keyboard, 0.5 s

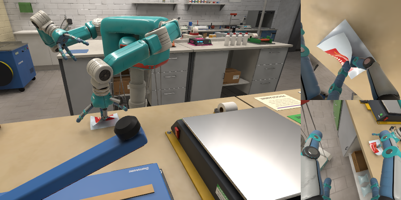R -362 167 903, 76 63 -19, -47 32 -82, 126, tips 0 -73 123, 72 0 123, 0 72 123, -72 0 123. L -191 384 635, -10 97 20, 44 23 -87, 0, tips 0 7 123, 96 0 108, 0 -7 124, -96 0 108. Camera 1297, 0 44 90, 100 0 0

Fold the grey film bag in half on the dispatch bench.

L> f4 s2 x1
